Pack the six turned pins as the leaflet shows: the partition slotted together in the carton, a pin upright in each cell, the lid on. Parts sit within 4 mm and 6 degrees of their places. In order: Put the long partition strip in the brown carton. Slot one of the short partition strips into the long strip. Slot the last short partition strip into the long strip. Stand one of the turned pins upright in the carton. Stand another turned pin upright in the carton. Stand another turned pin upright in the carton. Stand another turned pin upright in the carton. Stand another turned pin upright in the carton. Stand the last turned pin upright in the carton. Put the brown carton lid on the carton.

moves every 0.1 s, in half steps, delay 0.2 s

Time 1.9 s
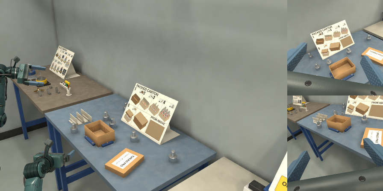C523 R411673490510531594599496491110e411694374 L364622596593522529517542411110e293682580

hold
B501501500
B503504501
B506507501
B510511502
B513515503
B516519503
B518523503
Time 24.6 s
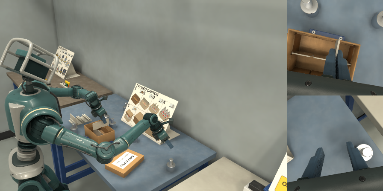C523 R539711560551584516530500405047e458681501 L440710621529593523562500422002e386677670

L500510498
L501522496e497496504
L501532496500500498500e497488508
L500534498e496482510
L498536498e497488508
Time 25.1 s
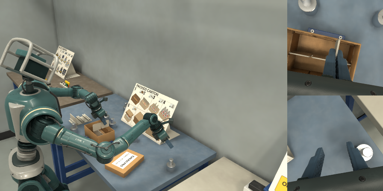C523 R539711560551584517530500405047e458681501 L441713620529593523562500422002e386678670

L500536500e497496504
L500538500
L500538500
L500538500
L500540500
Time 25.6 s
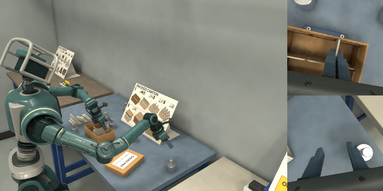C523 R539711560551584517530500405047e458681501 L441722620530593523562499422002e385676671

L500540500
L500534500
L500522498
hold
hold
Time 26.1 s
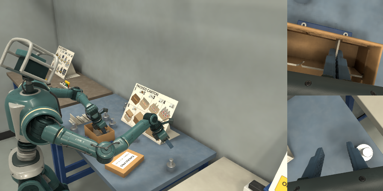C523 R539711560551584517530500405047e458681501 L440732620530593523562500422002e384681671

hold
L500500500
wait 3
L502500500500500500522
hold
hold
L500500500
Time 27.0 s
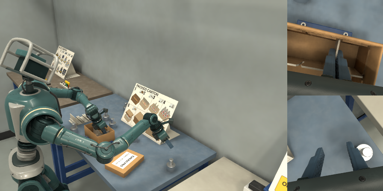C523 R539711560551584517530500405047e458681501 L441732620530593523562500422007e383681671

hold
hold
L500492500
L498474500
L500452500
L500430500
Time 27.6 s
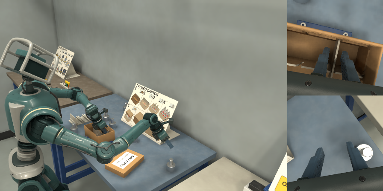C523 R539711560551584517530500405047e458681501 L441732620530593523562500421024e384681671

L492422513500506502500
L471432542500516502500
L449450565500530500500
L437470567500544500500
L434484560502552500500
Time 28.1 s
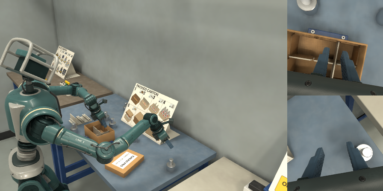C523 R540711560551584517530501405047e458681501 L438715624531593521558500418024e381673675

L430494558502556502500
L428496557500556502500
L426498555500556502500
L426500555500558500500
L427502553500558500500
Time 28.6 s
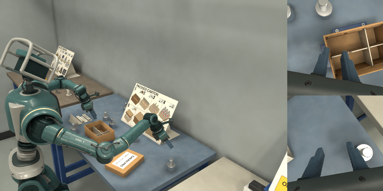C523 R539711560551584517530501405047e458681501 L420710640537593506516500401024e349667691

L424500555500558500500
L424500555500558502500
L424502555500558502500
L422504554500558502500
L420504554500556500500
